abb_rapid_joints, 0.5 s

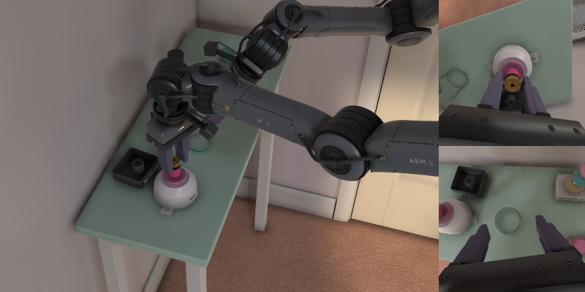R joints 23 28 -27 96 -51 -60 -105, 588 -192 98, 56 8 -83, 14 -99 0, 79. L joints 51 -22 -17 35 25 -89 -31, 628 -24 101, 0 0 -100, 55 83 0, 32. Torso joints 596. Base. Camera 374 882 1094, 12 -69 -71, -98 -18 1
T_ROB_R: MoveAbsJ [23.5,27.7,-26.9,95.8,-51.1,-59.9,-105.4], vmax, fine, tool0;
T_ROB_R: g_MoveTo 79.0;
T_ROB_L: MoveAbsJ [50.8,-22.2,-16.6,35.2,24.9,-89.3,-31.0], vmax, fine, tool0;
T_ROB_L: g_MoveTo 32.3;
Set_torso [596.0];
Set_base [0.0,0.0,0.0];

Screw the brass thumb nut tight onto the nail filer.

T_ROB_R: MoveAbsJ [23.5,27.8,-27.0,95.7,-51.0,-59.9,-105.5], vmax, fine, tool0;
T_ROB_L: MoveAbsJ [50.8,-22.3,-16.6,35.2,26.7,-89.1,34.4], vmax, fine, tool0;
Set_base [0.1,0.0,0.0];
